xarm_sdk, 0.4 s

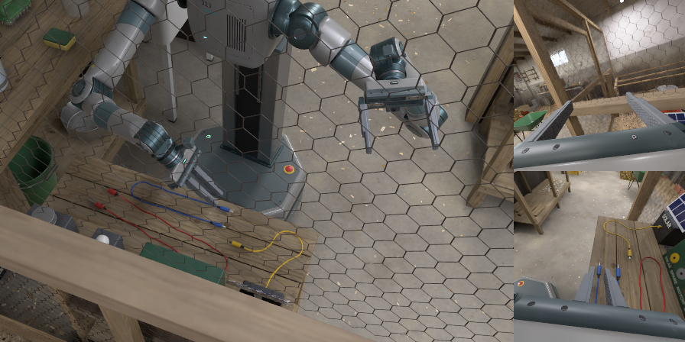R 554 195 52, -6 69 -72, 100 9 0, 23. L 488 622 465, 90 43 -7, 42 -90 -16, 128. Base. Camera 1310 636 1388, -54 -23 -81, -43 90 4
right.set_servo_cartesian([554.5, 194.6, 51.5, -179.9, -44.0, 95.0])
right.set_gripper_position(153)
left.set_servo_cartesian([488.0, 621.6, 465.2, -114.8, -80.1, -39.9])
left.set_gripper_position(850)
base.move(0.0, 0.0, 0.0)

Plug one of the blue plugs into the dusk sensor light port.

right.set_servo_cartesian([554.3, 212.6, 22.1, -179.9, -44.0, 95.5])
right.set_gripper_position(144)
left.set_servo_cartesian([488.1, 621.6, 465.2, -114.4, -80.1, -40.3])
base.move(0.2, 0.0, 0.0)
